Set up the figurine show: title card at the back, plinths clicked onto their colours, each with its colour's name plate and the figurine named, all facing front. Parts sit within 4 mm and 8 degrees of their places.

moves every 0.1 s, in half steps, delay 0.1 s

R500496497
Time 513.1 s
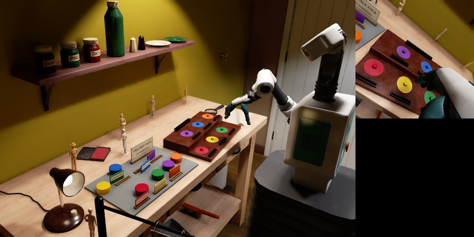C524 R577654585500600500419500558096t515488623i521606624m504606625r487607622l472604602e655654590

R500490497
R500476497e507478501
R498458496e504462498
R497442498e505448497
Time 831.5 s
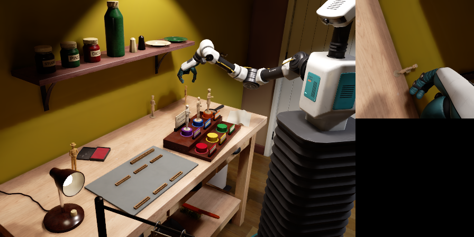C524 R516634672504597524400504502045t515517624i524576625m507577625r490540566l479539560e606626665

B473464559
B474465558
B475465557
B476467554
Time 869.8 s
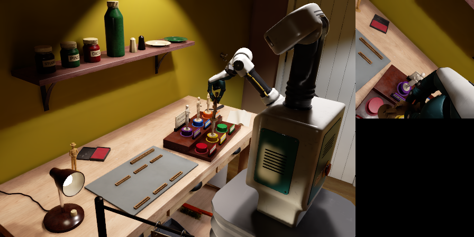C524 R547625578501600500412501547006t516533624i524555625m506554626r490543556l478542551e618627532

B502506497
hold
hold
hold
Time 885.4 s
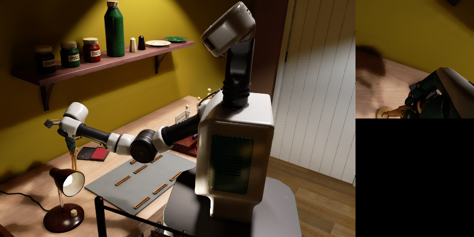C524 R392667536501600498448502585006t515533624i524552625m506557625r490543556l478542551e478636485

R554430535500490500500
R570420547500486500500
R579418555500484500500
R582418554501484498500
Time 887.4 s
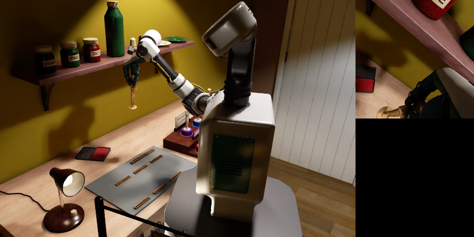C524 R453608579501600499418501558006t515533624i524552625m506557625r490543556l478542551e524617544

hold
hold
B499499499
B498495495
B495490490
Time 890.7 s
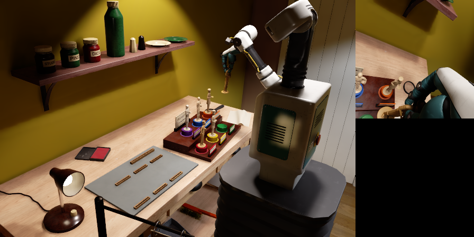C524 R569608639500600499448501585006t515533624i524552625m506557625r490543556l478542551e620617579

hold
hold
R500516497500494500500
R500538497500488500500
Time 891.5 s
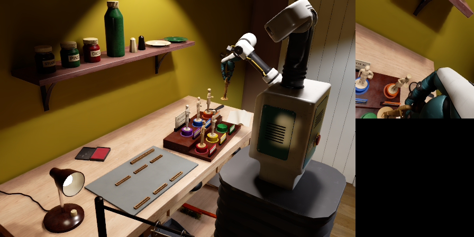C524 R568623639502600498437503578006t515533624i524552625m506557625r490543556l478542551e637615575

R497612498497470500500
R497610498500470500500
R496598499500474500500
R497580498500480500500
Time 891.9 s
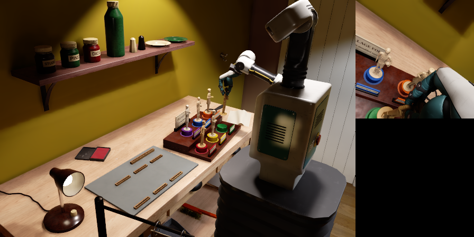C524 R568645639502600497423504564006t515533624i524552625m506557625r490543556l478542551e643617572

R497554498500488500500
R500532497
R500512497
Rt502513496m500493496
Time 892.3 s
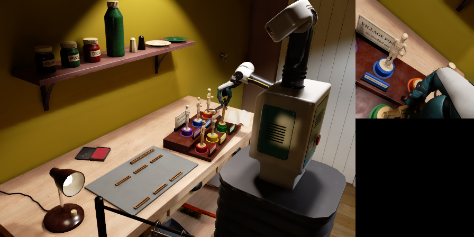C524 R568655639503600497419504558006t515533624i524552625m506557625r490543556l478542551e642621570

hold
hold
R498500499498502499500
R497504500497504498500
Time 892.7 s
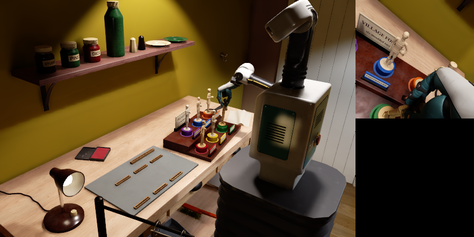C524 R568656639503600497419504558006t515533624i524552625m507556625r490543556l478542551e642622570

R497506500
R498504499
R500502497
R500500497
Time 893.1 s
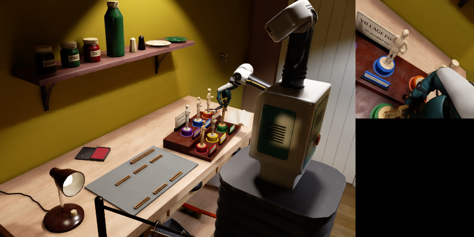C524 R568657639504600496420506559006t515533624i524552625m507556625r490543556l478542551e640624570

hold
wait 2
R500498497
hold
R500500497
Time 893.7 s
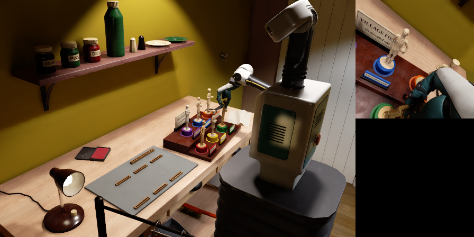C524 R568658639504600496420506559006t515533624i524552625m507556625r490543556l478542551e640624570

R500500497
R500502497
R500496497
Rm499494498
hold
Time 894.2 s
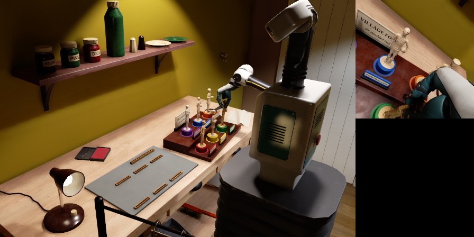C524 R568658639504600496420506559006t515533624i524552625m507556625r490543556l478542551e640625570

hold
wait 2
R500492497
R500488497
R498488496498498499500
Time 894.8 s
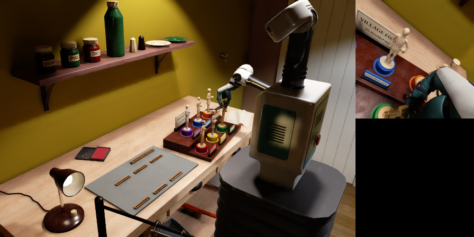C524 R568658639504600496420506559006t515533624i524552625m506556625r490543556l478542551e640624570

R497492495497496500500
R498498496
R500500497
R500500497
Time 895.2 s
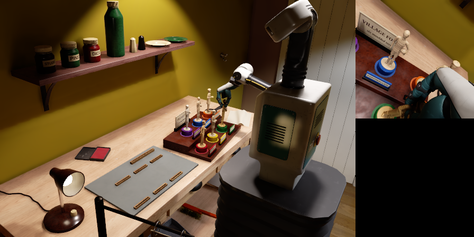C524 R568657639504600494419506558006t515533624i524552625m506556625r490543556l478542551e639624570

R500500497
hold
hold
hold
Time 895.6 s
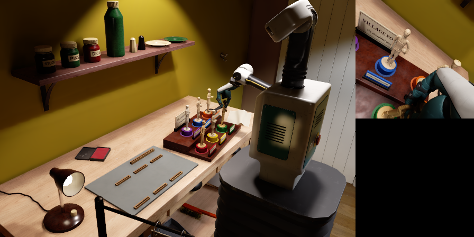C524 R568658639504600494419506558006t515533624i524552625m506556625r490543556l478542551e639624570

hold
R500498497
hold
R500500497
R500500497
R500496497
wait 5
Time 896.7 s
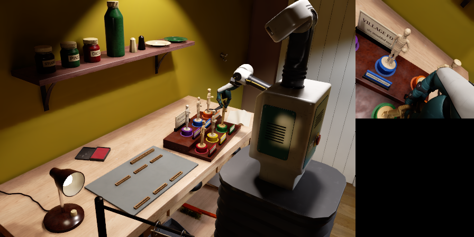C524 R568658639504600494419506558006t515533624i524552625m506556625r490543556l478542551e639624570

R498492496
R498488496
R500488497502500497500
R500494497
R500500497502500497500
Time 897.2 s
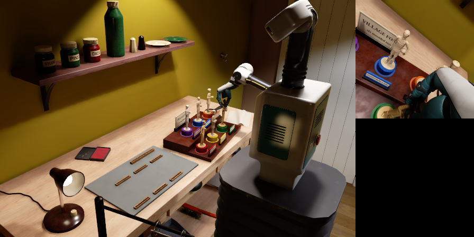C524 R568657639505600495419507558006t515533624i524552625m506556625r490543556l478542551e639625570

R498500499
R500500497
R500500497
hold
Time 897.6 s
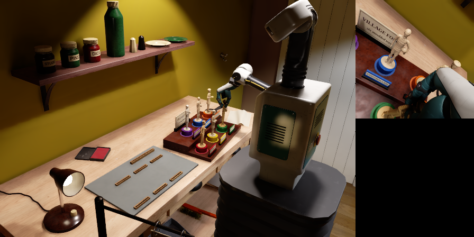C524 R568658639505600496419507558006t515533624i524552625m506556625r490543556l478542551e638625570

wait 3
R500498497
R500500497
hold
R500496497
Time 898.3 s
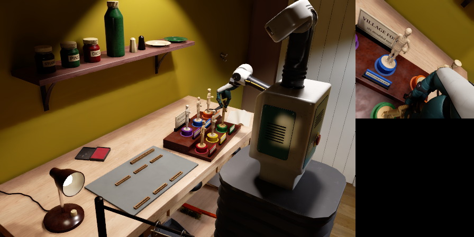C524 R568658639505600496419507558006t515533624i524552625m506556625r490543556l478542551e638625570

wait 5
Rt501511497i499495498
Rt500505499i499498499m500498499
Rt500499500i500501500m500501500
Rt500497500i500503500m500503500
Rt500496500i500505500m500505500
Rt500486500i500518500m500515500r500498504l500499503
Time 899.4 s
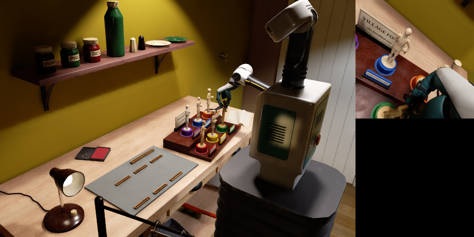C524 R568658639505600496419507558012t515530624i524555625m507559625r490543556l478542551e638625570

Rt500484500i500522500m500517500
Rt500488500i500517500r500498507l501498506
Rt500497500l501499503
Rr500500503
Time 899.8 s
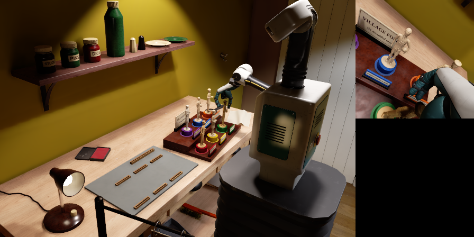C524 R568658639505600496419507558045t515516625i524576625m507576625r490540562l478540556e638625570

Rr500500502l500500502
Rr500500502
Rr500500502
Rr500500502l500500502
hold
hold
Rl501499501
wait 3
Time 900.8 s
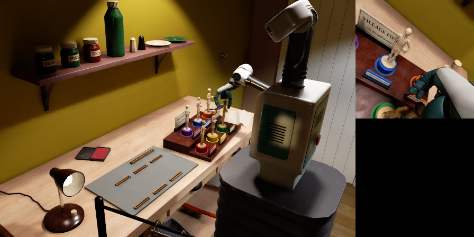C524 R568658639505600496419507558044t515517625i524576625m507576625r490540566l479539560e638625570

R500484497
R500470497
R498444499
R498424499
R498404496
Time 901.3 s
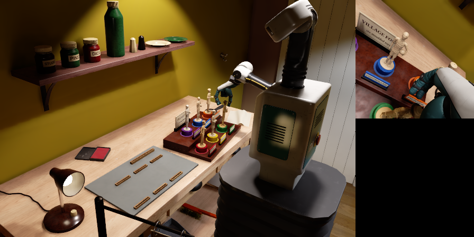C524 R568651639505600496419507558044t515517625i524576625m507576625r490540566l479539560e638622572

R498396496
R500390497
R500392497
R500400497
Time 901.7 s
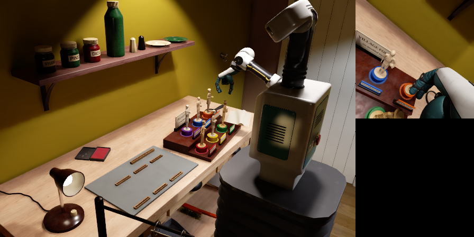C524 R568632639505600496419507558044t515517625i524576625m507576625r490540566l479539560e633617576

R500412497
R498436496
R500454497
R500476497
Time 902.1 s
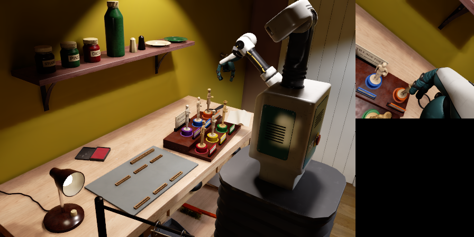C524 R567617639505600496419507558044t515517625i524576625m507576625r490540566l479539560e624615579

R500488497
hold
hold
R501496496
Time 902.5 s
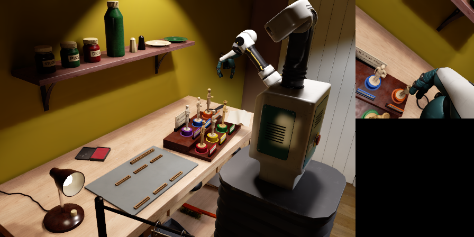C524 R567615639505600496419507558044t515517625i524576625m507576625r490540566l479539560e623615579

hold
hold
hold
hold
